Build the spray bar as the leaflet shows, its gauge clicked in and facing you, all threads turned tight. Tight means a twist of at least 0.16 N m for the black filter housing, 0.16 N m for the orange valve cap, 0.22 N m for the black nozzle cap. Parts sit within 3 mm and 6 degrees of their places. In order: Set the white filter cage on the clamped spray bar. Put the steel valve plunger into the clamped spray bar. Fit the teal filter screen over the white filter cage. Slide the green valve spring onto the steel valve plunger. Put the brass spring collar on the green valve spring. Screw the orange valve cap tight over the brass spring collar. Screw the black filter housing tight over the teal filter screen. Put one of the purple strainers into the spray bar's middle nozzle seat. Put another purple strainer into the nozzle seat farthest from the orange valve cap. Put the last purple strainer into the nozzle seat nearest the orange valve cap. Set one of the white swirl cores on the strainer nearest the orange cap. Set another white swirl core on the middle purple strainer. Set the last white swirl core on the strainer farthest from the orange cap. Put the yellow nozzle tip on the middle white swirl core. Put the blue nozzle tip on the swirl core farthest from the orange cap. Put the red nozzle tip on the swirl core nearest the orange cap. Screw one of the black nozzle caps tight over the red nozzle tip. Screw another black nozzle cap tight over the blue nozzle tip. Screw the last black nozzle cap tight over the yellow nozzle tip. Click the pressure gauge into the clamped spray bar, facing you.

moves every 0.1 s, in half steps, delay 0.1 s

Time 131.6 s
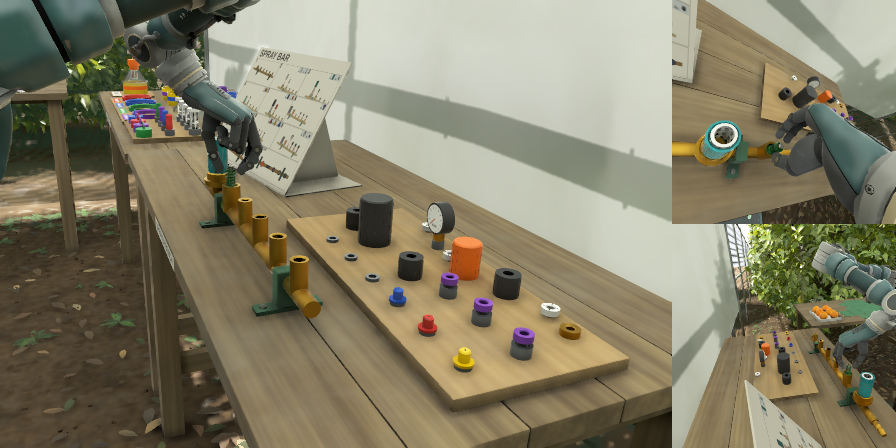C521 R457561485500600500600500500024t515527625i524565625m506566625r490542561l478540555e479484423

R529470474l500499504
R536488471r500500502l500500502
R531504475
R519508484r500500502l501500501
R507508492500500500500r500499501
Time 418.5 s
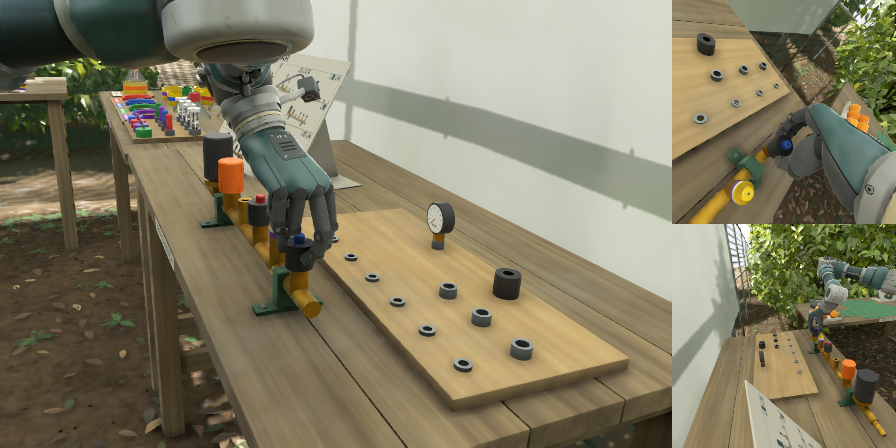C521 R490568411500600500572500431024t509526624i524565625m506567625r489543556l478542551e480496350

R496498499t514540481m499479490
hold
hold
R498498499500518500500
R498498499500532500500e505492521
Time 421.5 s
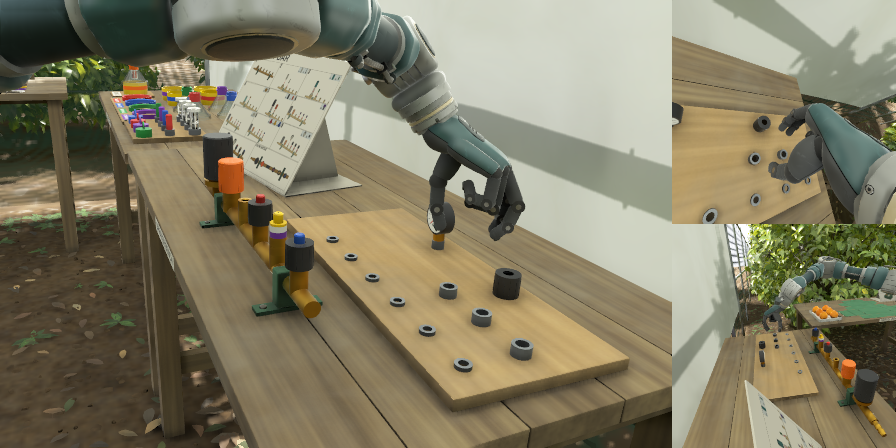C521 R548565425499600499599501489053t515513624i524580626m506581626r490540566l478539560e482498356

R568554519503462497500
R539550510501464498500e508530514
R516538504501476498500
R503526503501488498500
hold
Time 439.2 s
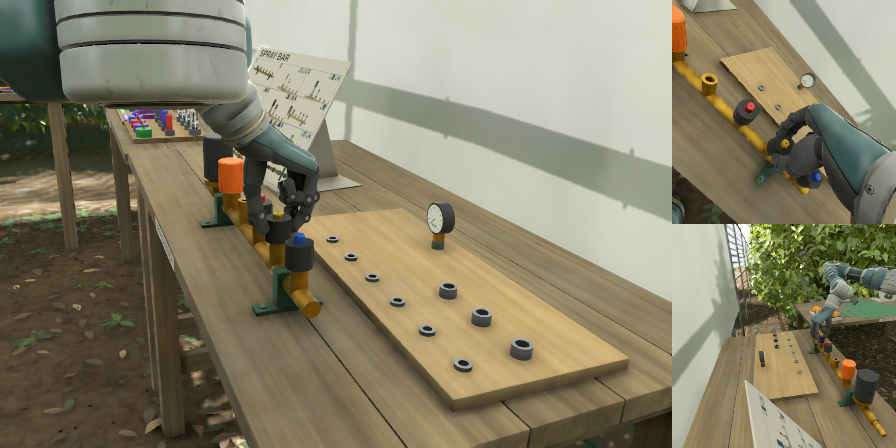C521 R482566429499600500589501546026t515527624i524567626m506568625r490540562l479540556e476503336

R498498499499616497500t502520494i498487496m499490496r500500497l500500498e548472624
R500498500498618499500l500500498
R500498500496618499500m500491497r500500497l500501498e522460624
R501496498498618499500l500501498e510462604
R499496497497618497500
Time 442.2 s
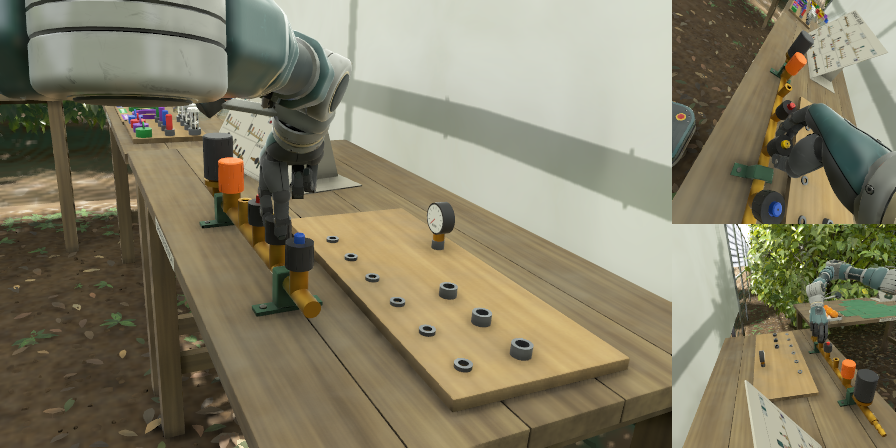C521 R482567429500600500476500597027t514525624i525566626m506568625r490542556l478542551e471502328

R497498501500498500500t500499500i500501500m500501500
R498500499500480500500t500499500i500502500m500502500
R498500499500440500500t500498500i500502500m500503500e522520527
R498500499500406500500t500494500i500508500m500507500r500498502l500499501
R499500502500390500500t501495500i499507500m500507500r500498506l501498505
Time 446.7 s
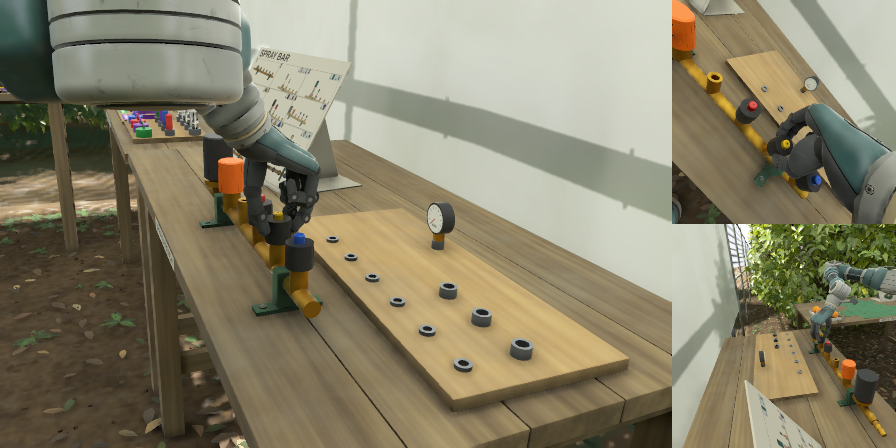C521 R482567429499600500586501551026t514526624i524566626m506568625r490540562l479540556e475503335

R498498499499616497500r500500497l500500498e550476623
R500498500498618499500l500500498
R498498499498618499500r500501497l500501498e527468623
R498498499498616499500e512460611
R498496499497616497500m500491497l500501498
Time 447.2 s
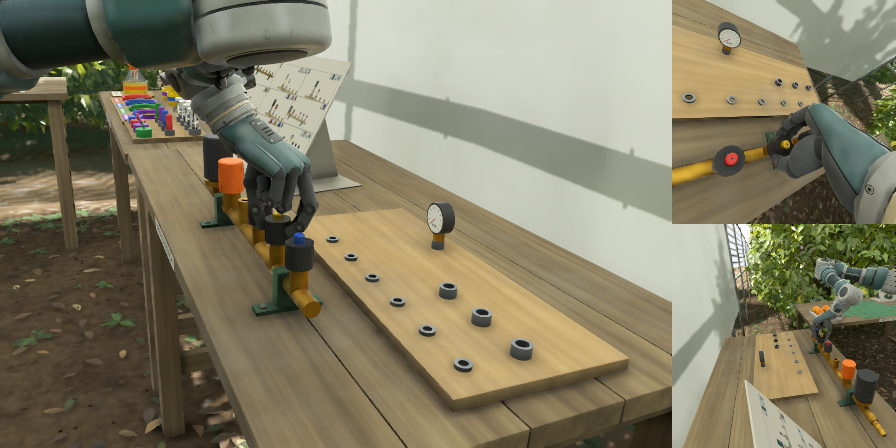C521 R482567429499600501583501444026t515525624i524565626m506567625r490541558l479541553e484496366

R498496499499618497500r499501498e506504569
R498498499498618499500
R498496499500616500500
R498496499500616500500t503522494i498488496m499490496r500502499l500501499
R498498499501616498500e503516503
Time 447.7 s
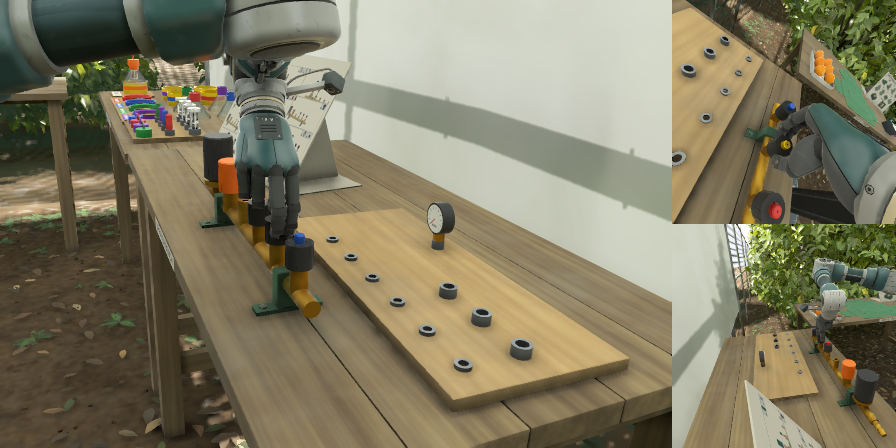C521 R482567429499600500493500400026t513525624i524565626m506567625r490543556l478542551e485500377

R497498501499616497500
R497498501499616497500
R497498501500616500500
R497498501501616498500
R496498500501616498500t505521494i498487496e493506431
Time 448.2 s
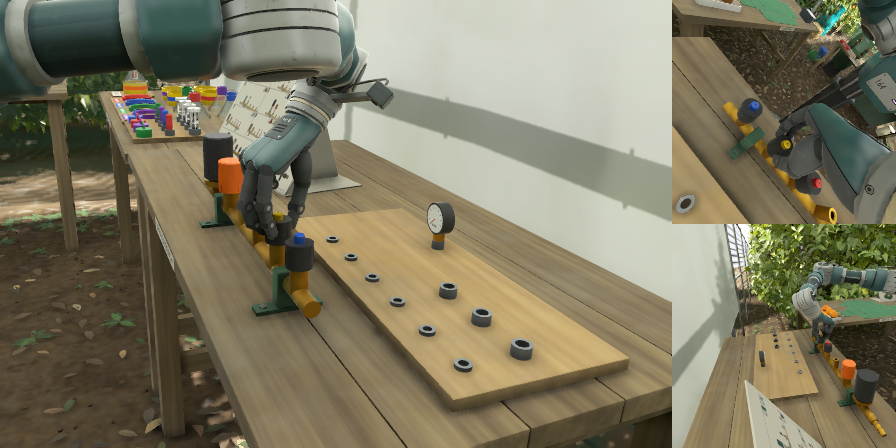C521 R482567429500600500416500446026t513526624i524566626m506568625r490543555l478542550e485503369

R496498500501616498500
R497498501501616498500
R497498501501616498500
R497498501501618498500e466502398
R497500501501618498500
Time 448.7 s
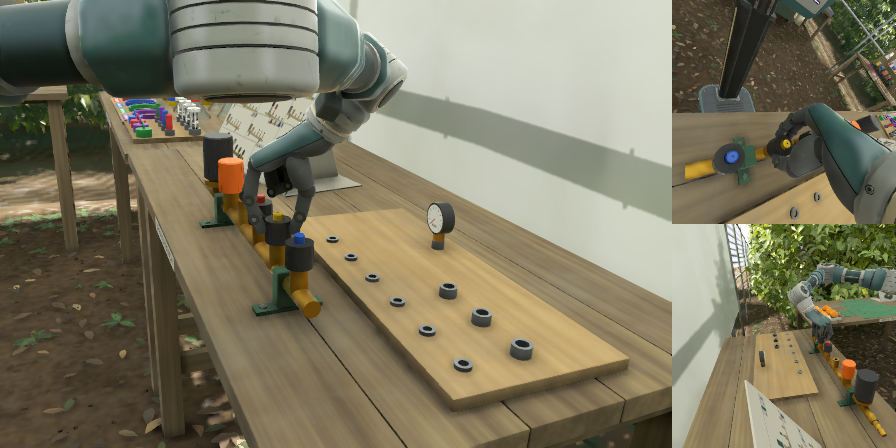C521 R482567429500600499411500546026t514526624i525565626m506568625r490543555l478542550e481504346

R496500500501614498500
R496500500501608498500e455490421
R496500500501594498500
R495498502503556499500
R497498503503520499500
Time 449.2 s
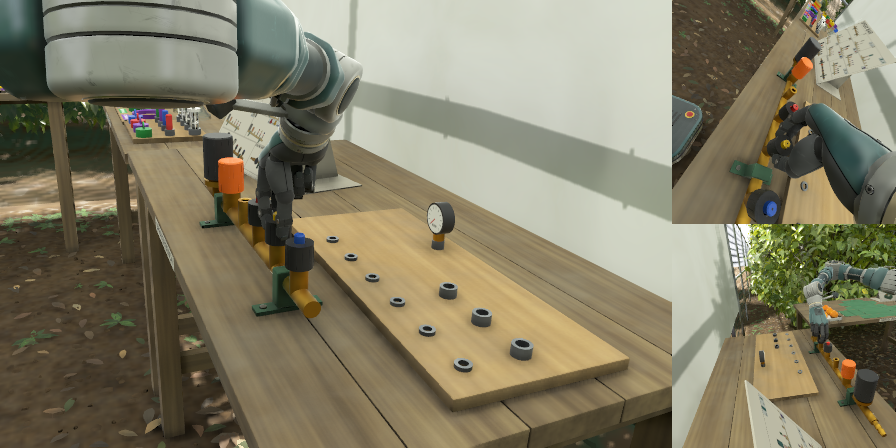C521 R482567429499600500475500597026t514526624i525565626m506567625r490543555l478542550e471502329

Rt505518495i497489497m500491497
Rt505515496i497490497m500493497
R496498500t503511497i498493498m500495498
Rt500504500i500498500m500499500
R496500499498498499500t499500500i501500500m500501500
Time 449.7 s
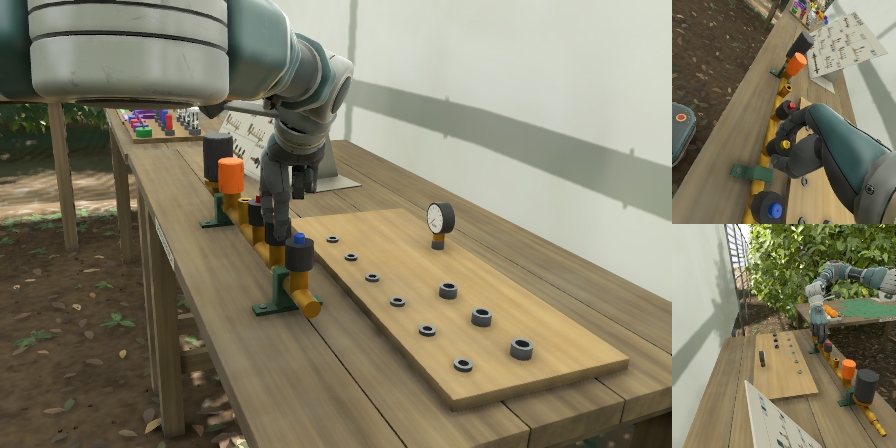C521 R482567429499600501476499597027t516524624i524566626m506567625r490543555l478542550e471502329

Rt499500500i501501500m500502500
R497500501500488500500t499499500i500501500m500502500
R497500501500452500500t499498500i500502500m500502500e518520521
R498500499500416500500t500494500i500508499m500506500r500499502l500499501
R499500502500394500500i499509499m500505500r500498504l500499503
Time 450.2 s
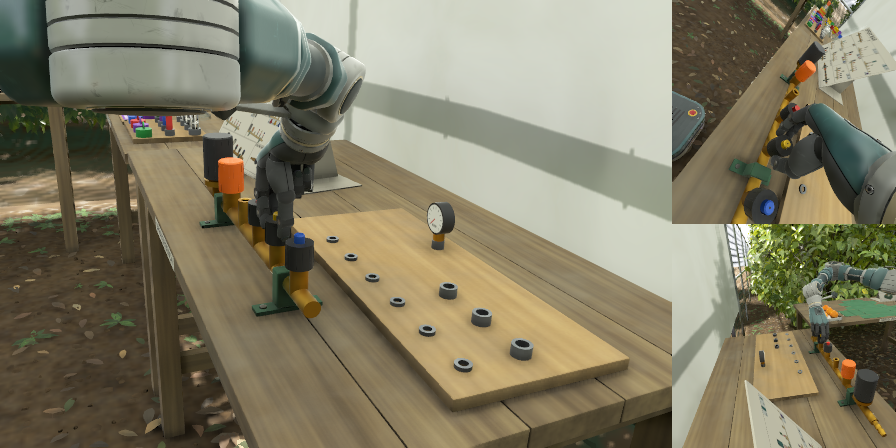C521 R482567429500600500447500585035t514521625i525570626m506572625r490543556l478542551e475505334

R499498502502386501500t500497500i499505499r500497505l501498506
R497498503502382501500i499501500r500499506l501499503
R497498501500382500500t500501500r500499503l501498503
R497498501500382500500r500500502l501498503e528486602
R498498499498382499500r500500502
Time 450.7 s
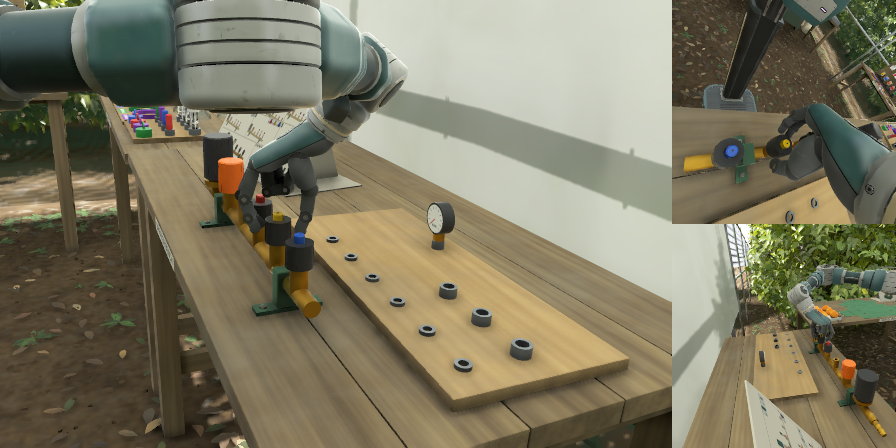C521 R482567429499600501400499498042t515519625i524575625m506575625r490540563l479539557e484505357

R498496499498382499500r500500502l500500502
R498498499498384499500r500500502e506478577
R499500502501384498500r500500502l500501501e495440577
R500498500501382498500e488430566
R498496499500382500500e485438546
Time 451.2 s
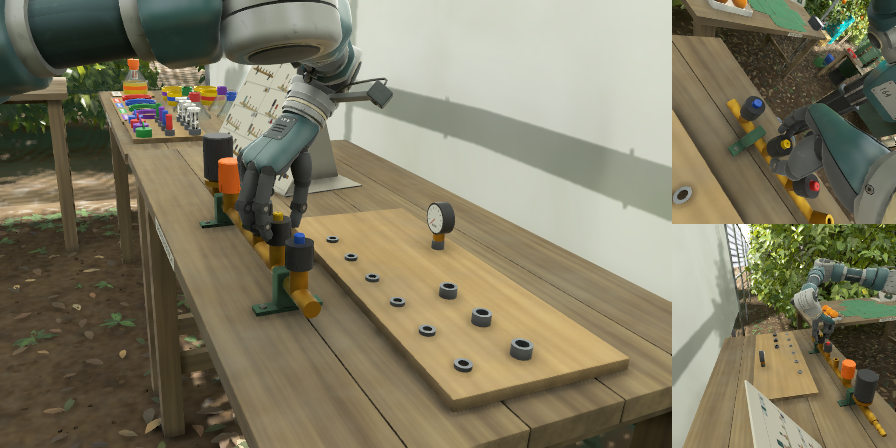C521 R482567429500600501452501412041t515519625i524575625m506575625r490540566l479539559e484495377

R498498499498384499500e484450530
R498500499500384500500
R497500501500384500500e492476493
R496500499500384500500
R496498500500384500500e492480459
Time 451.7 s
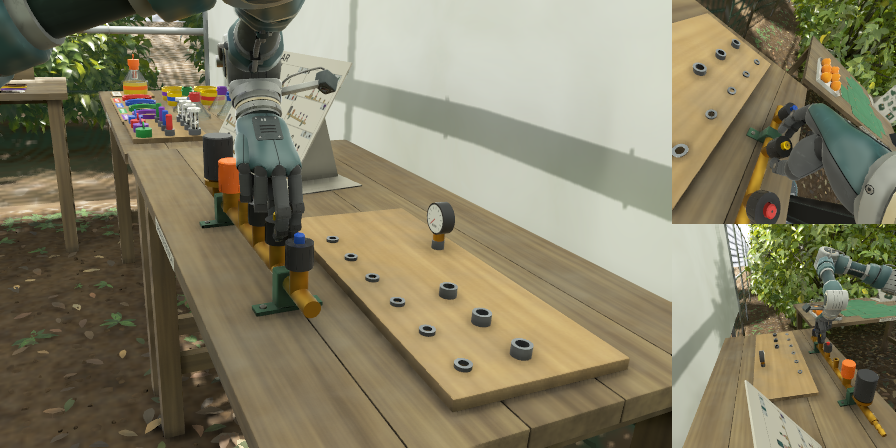C521 R482567429500600501552500414041t515519625i524575625m506575625r490540566l479539559e481486377

R496500500499384502500
R497500503499384502500
R497500501500384500500
R497500501502384501500
R496500500502384501500e475554361
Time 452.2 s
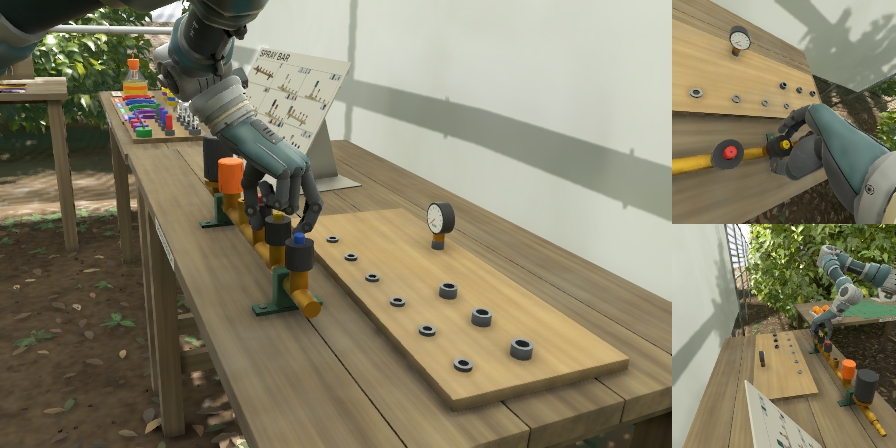C521 R482567429499600500600501501041t515519625i524575625m506575625r490540566l479539559e479486355

R496500500502384501500
R497500501502394501500
R497498501502404501500
R499498504502422501500
R501498503504456501500
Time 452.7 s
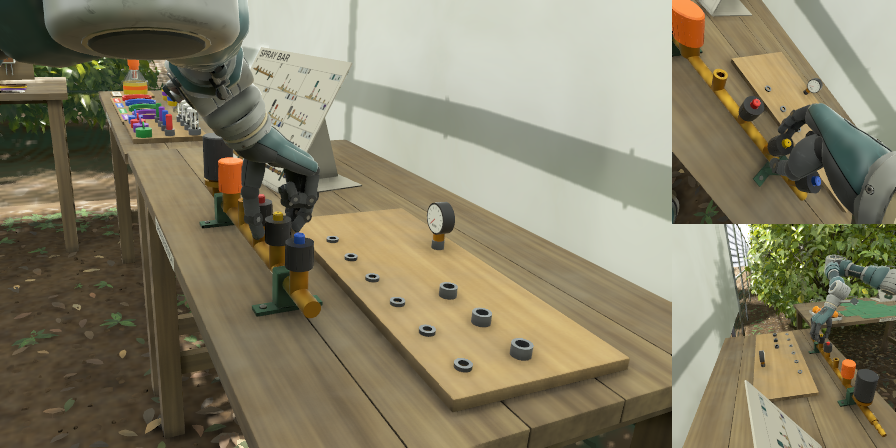C521 R482567429500600499561501579041t515519625i524575625m506575625r490540566l479539559e471496330

R502500501502486501500
hold
hold
Rt500505500i500496500m500496500
R497500501500502500500i500495500m500495500
R497500501500504500500t500505500i500495500m500495500e500510496
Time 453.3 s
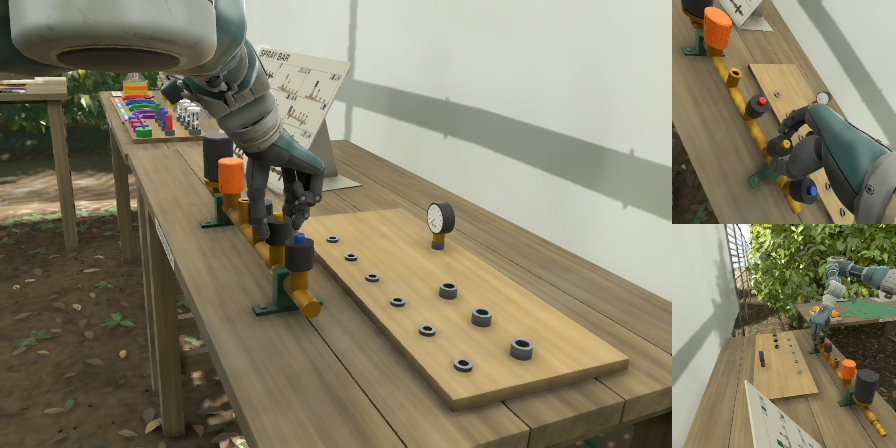C521 R482567429500600500556500583037t515521625i524573625m506573625r490540566l479539559e470497328

Rt500505500i500495500m500495500e500518494
R497498501500502500500t501500500i500495500m500495500
R497498501500502500500t500499500i500495500m500495500
Rt501508498i500497499m500497499r500500499e500514496
R496500500500510500500t501518495i499494498m500495497r500500497l500500498
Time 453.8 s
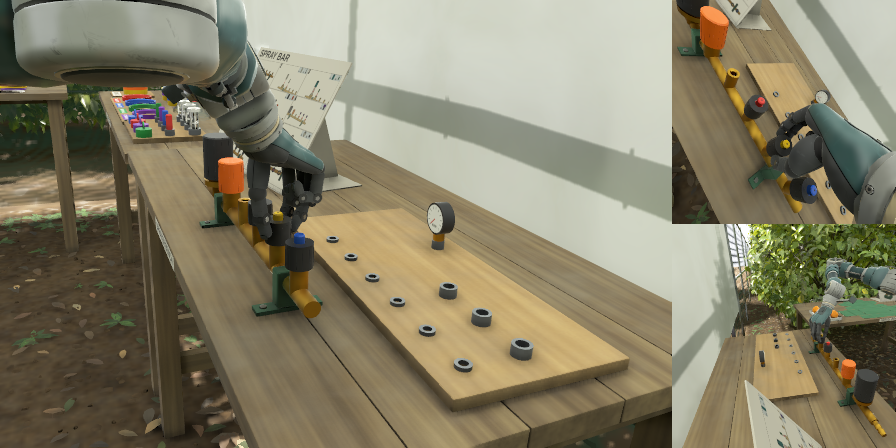C521 R482567429500600500558500581029t515523625i524567626m506567626r490540566l479539559e470500328

R496500500500544500500t502524493i499491497m499492496l501500497e516528514
R497498501498582499500m499491496r500500497e536528546
R499498502499606497500i498489497m499489496r500500497l501501497
R499498502499614497500t503520494r500500497e552484611
R499496502499616497500r500500497l500500498e546470622
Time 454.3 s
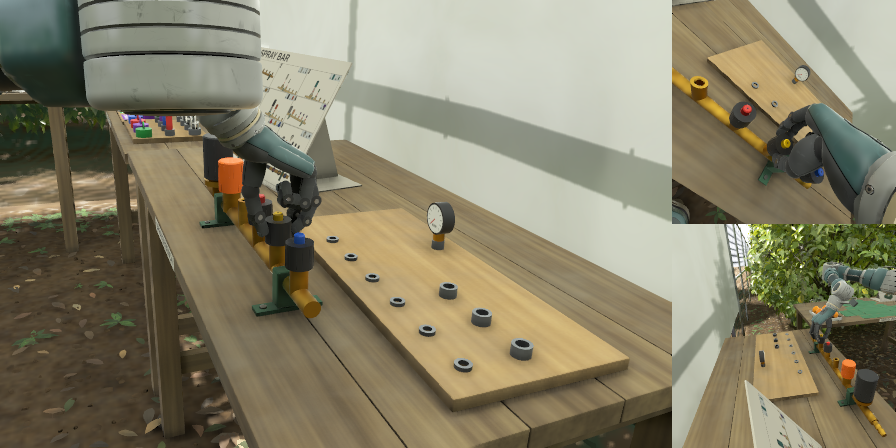C521 R482567429499600500594500535026t514527624i524568625m506567625r490540561l479540555e479503343

R500496500498618499500m500490497r500500497l500500498
R500496500496618499500e521460621
R500496500496618499500r500501498l500501498e502426614
R500496500497618497500e493428600
R501496498499620497500e488448579
